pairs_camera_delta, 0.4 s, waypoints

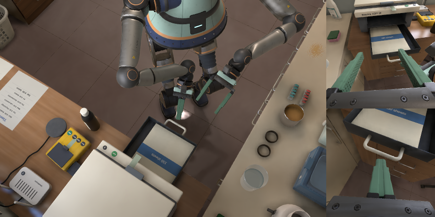R 71 38 1348, -15 94 32, -97 -20 14, 0. L 180 -16 1197, -57 81 14, -77 -58 25, 80. Camera 1281, -5 -41 -91

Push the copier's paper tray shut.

R: position x=-17 y=+30 z=-6 rotation rx=+0.2 ry=+0.1 rz=-0.1 grip=+1 | L: position x=+23 y=-26 z=-18 rotation rx=-2.5 ry=-1.2 rz=+2.8
